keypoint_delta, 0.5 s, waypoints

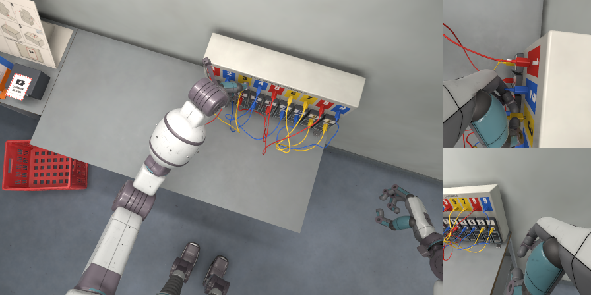R 496 1023 -25, -57 80 17, 38 7 92, 13, tips 24 35 133, 26 82 135, 9 55 93. L 66 1035 371, 80 47 37, 50 -87 3, 0, tips 22 -43 133, 27 -70 137, 9 -55 79. Base. Camera 1286, -1 99 15, 100 1 0

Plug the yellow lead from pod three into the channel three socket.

R500500501499500495502501503t500500500i500501500m499500500 L504501510501500499501500499t507472483i506528480m500500500 B500500500
